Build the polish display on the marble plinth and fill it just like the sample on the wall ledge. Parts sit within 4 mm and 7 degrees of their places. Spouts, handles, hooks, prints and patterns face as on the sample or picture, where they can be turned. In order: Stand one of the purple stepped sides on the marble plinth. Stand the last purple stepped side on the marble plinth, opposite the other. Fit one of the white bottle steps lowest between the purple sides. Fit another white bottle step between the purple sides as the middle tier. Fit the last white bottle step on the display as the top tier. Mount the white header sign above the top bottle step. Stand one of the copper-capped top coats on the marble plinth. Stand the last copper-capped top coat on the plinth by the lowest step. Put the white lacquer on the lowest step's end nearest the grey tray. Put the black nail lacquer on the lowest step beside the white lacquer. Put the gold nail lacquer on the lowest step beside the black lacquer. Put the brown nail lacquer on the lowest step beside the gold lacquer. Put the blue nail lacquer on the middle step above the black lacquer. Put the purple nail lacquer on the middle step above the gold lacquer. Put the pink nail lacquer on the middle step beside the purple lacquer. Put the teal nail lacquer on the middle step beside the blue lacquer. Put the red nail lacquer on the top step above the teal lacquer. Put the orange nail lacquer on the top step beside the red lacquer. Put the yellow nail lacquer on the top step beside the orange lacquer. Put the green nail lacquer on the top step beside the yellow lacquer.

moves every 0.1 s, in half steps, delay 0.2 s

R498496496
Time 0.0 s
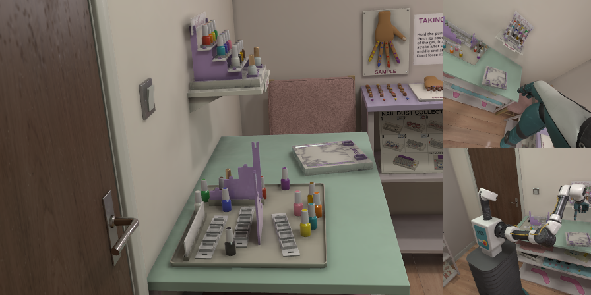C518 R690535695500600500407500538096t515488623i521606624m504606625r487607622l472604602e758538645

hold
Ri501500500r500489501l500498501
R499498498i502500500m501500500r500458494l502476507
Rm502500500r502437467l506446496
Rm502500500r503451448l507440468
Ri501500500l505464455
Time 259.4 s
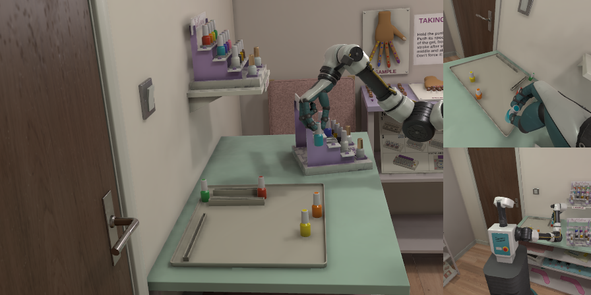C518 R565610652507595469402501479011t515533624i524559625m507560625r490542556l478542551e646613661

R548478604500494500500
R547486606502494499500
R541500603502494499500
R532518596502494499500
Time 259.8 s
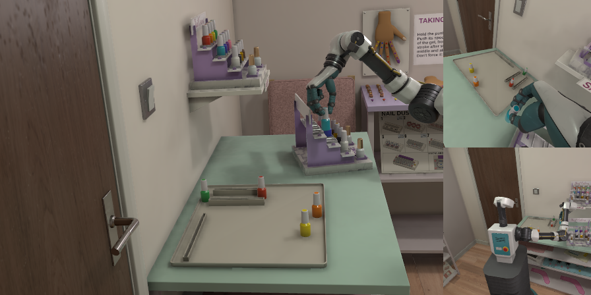C518 R574605673509595469403501475011t515533624i524559625m507560625r490542556l478542551e654603670

R525536582502494499500t501510498m499495498r500501499
R518552560t501511497i498495499m499494498
R513558541502496499500t501512496m499493497
R508556520t501510497m500494498
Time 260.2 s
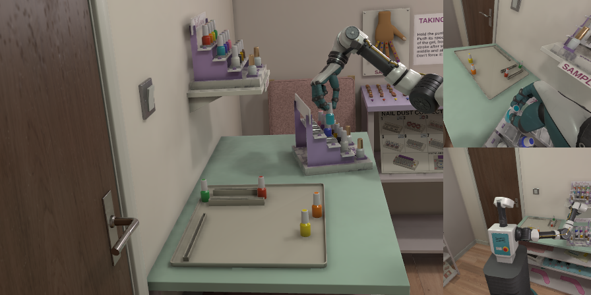C518 R580612693511595470404501471011t515533624i524559625m506560625r490543556l478542551e653599671

R506540506t501508498i499495498m500495498
R504524500t500509498
R504508498
Rt500508498i500496499
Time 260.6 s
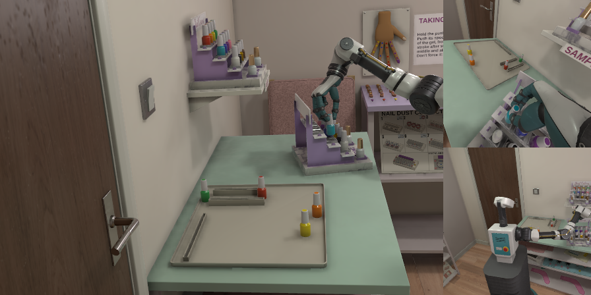C518 R581621697512595470405502469011t515533624i523559625m506559625r490543556l478542551e655601671

hold
hold
hold
hold
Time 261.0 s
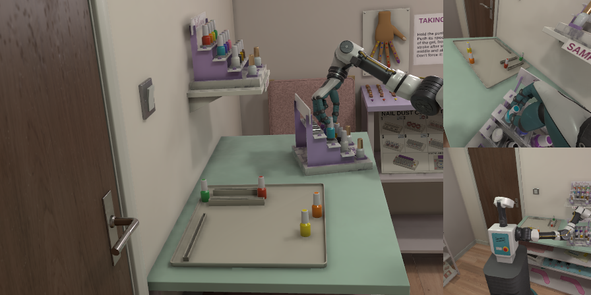C518 R581622697512595471405502469011t515533624i524559625m506559625r490543556l478542551e655601671

hold
Rt501509497
R503496494
hold
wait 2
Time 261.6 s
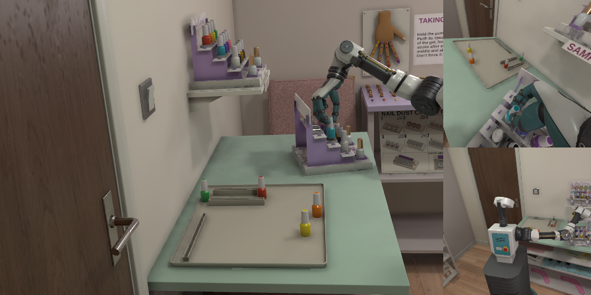C518 R581622696512595471405502469011t515533624i524559625m506559625r490543556l478542551e655602672

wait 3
R505498497499500503500
R506502499498500505500
R509506500498500505500
R506508499
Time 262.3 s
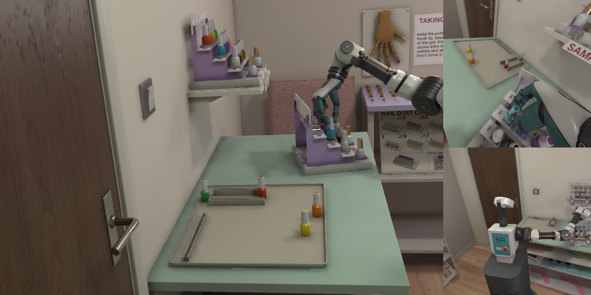C518 R581622696510595470405501469011t515533624i524559625m506559625r490543556l478542551e657602672

R504508495
R502508495
R503508496
R504506498
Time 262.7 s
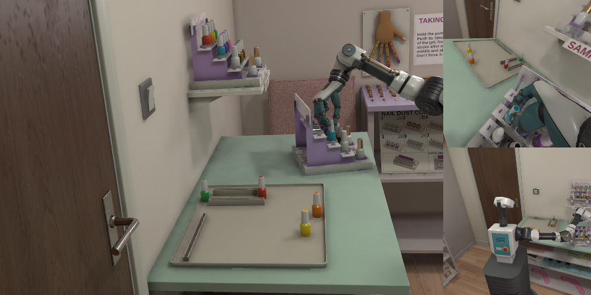C518 R581625696509595470405499469011t515533624i524559625m506559625r490543556l478542551e659603673

hold
hold
hold
hold
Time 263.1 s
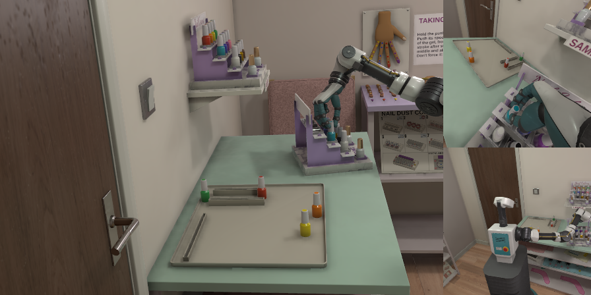C518 R581626697509595470405499469012t515532625i524559626m506560626r490543556l478542551e659603673

Rt500506499i499497499m500497499
Rt500502500i500499500m500499500
Rt500499500i500501500m500501500
Rt500497500i500504500m500504500
Rt500495500i500505500m500505500
Rm500504500
Rt500499500i500503500m500503500r500499502l500500502
Rr500498506l500499503
R503492496r500499504l501497504
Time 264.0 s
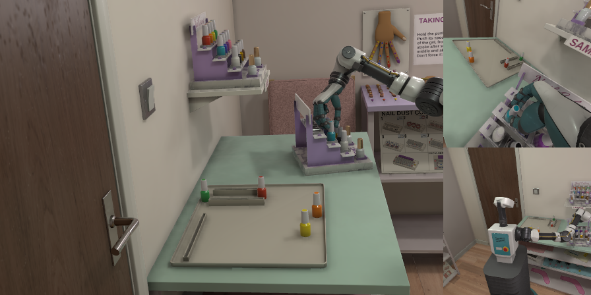C518 R581626697509595470405499469022t515527625i524564626m506565626r490543556l478542551e659603673

R503476494l501499503
R502454490r500498504
R498430474500504500500l500500502
R493414456500506500500
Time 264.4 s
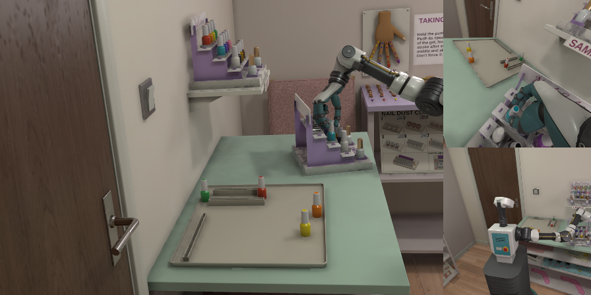C518 R581623696509595470405499469022t515528625i524565626m506566626r490541561l478540555e658602673

R484410436500512500500r500500502l500500502
R474416425500516500500
R461440421498520501500r500501501l501500502
R448464423498522501500r500501501
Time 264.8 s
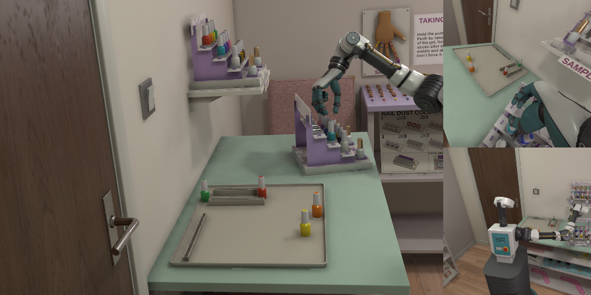C518 R578608687507595469403499475022t515528625i524565626m506566626r490539565l478540558e657601673

R431490425498528501500
R421512427497532499500
R413530429497534499500
R412540436500532500500
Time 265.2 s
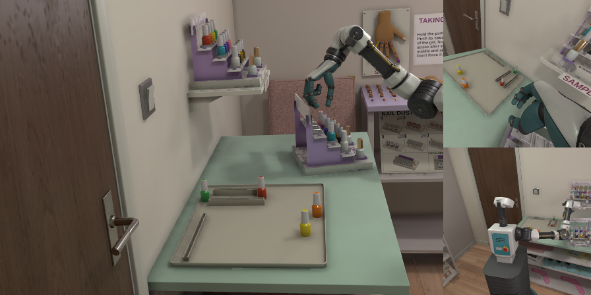C518 R564603671501594467400499495022t515528625i524565626m506566626r490540566l479540559e646607664

R412550440500530500500
R415556445500530500500
R415560445500528500500
R417562446500528500500
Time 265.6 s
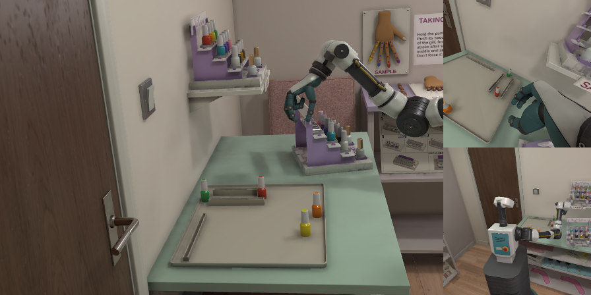C518 R548611660495594467401500513022t515528625i524565626m506566626r490540566l479540559e633615648

R418566444500526500500
R421568444501526502500
R426566446501526502500
R434564451501524502500
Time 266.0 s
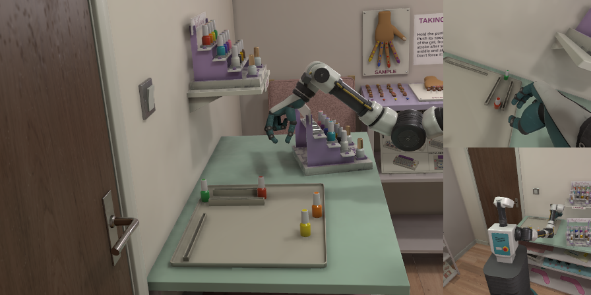C518 R529626649489594467406500533022t515528625i524565626m506566626r490540566l479540559e625618631

R451556463500518500500
R469544476502510499500
R488526490
R498514496501502502500
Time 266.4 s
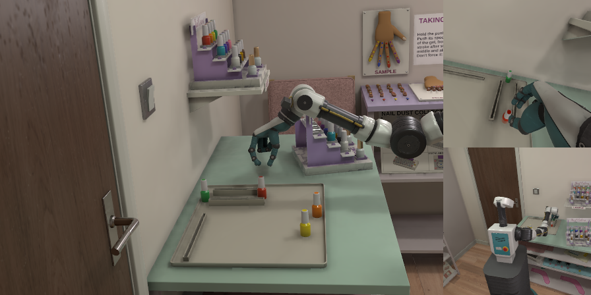C518 R519636641485594468410501544022t515528625i524565626m506566626r490540566l479540559e621617620

R504504498
R504500498
hold
hold
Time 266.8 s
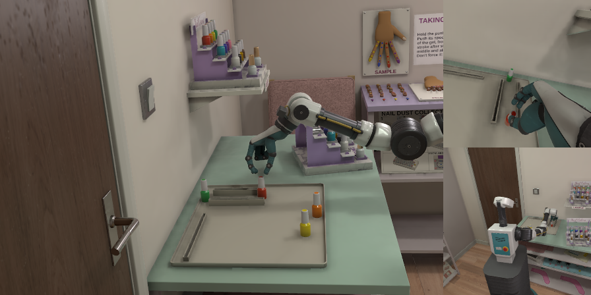C518 R518640641484594469411500545022t515528625i524565626m506566626r490540566l479540559e621618620

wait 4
R503496501
hold
hold
hold
R504514498t500505500i500494500m500494500
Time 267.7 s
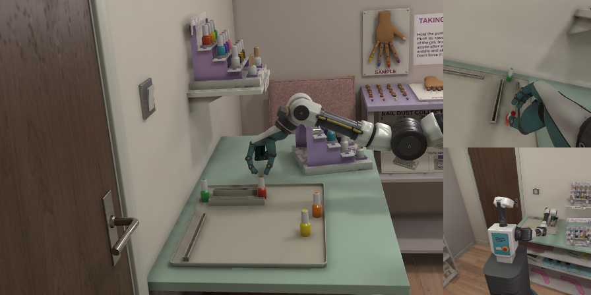C518 R518640641484594469411500545022t515528625i524565626m506566626r490540566l479540559e621617620

R504532498502500499500
R504540498t500505500i500494500m500494500
R504530498t500505500i500494500m500494500
R504518498t500500499m500499500
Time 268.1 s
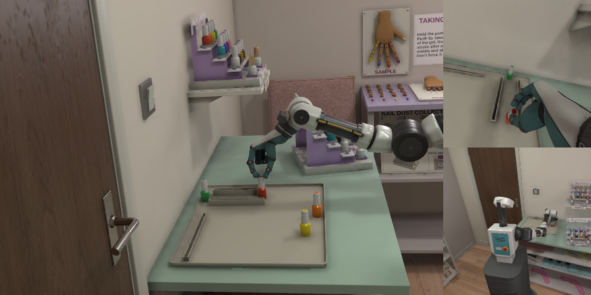C518 R518645641485594470411500545012t515532625i524560626m506560626r490540566l479540559e622619620

Rt500506498i499497499m500498499r500500499
Rt501511496i498496497m500496497r500500497l500500498
Rt501515496i498494497m500495497
Rr500500497l501500497
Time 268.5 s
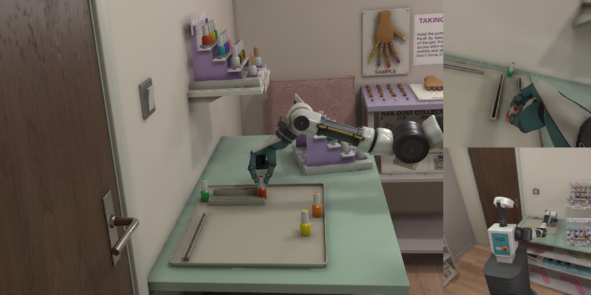C518 R518647641485594470411500545011t515533624i524558626m506559625r490540565l479540559e622620620

Rt501513496m499494498r500500497
Rr500500497l501500498
R504488498r500500497l500500498
R503472496
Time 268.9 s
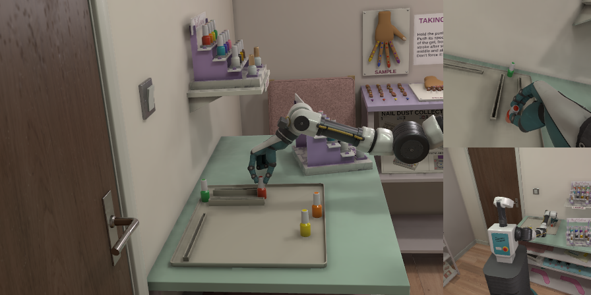C518 R518647641485594470411500545010t515534624i524559625m506559625r490540561l479540556e622620620

R508446503501502502500r500501497l500500498
R521422509502502504500
R540412524503504505500m500494497r500501498l500501498
R554410535503506505500
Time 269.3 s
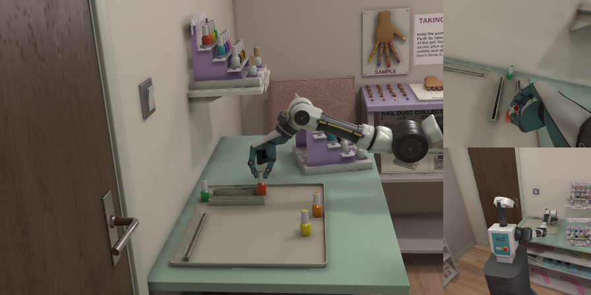C518 R519639642484594471411499546010t515534624i524559626m506559626r490540558l479540553e622619621

R564412545504508507500
R569414550502510508500r500501499l500501499
R569416554502514508500
R566416556501518506500
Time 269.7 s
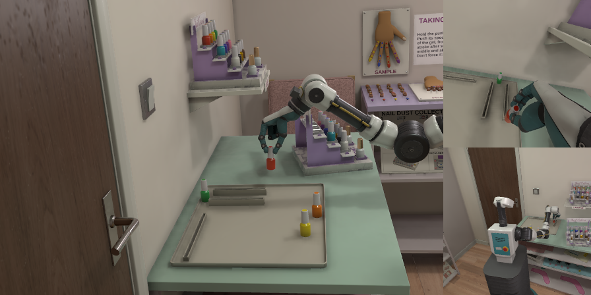C518 R531623650477594474414494551010t515534624i524559626m506559625r490541557l478541552e627623629

R563416559503524505500r499501499
R559416561500528504500
R554418564500534504500
R552416570499538503500
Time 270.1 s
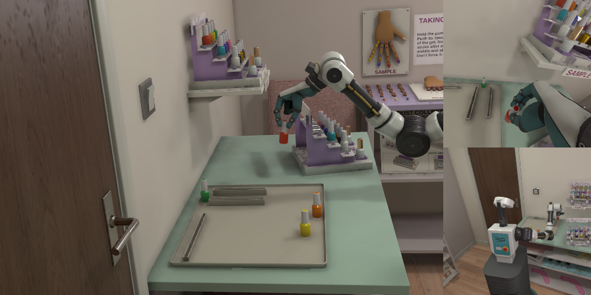C518 R542607662470593479423489563010t515534624i524559626m506559625r490542556l478542551e631621639

R553424571498538501500
R559426573497538499500
R566440574496536497500
R572454573495534496500
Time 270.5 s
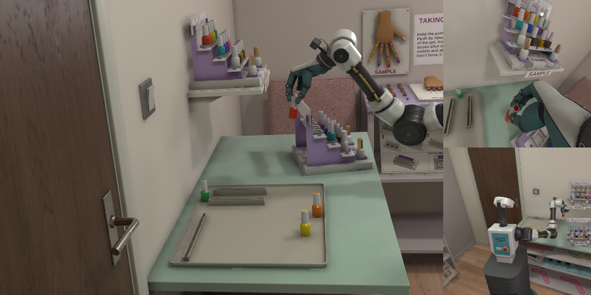C518 R552592677464592486442490581010t515534624i524559626m506559625r490542556l478542551e632613646

R572474564494530492500
R563494551494526489500
R551520536494522489500
R539548527496516488500
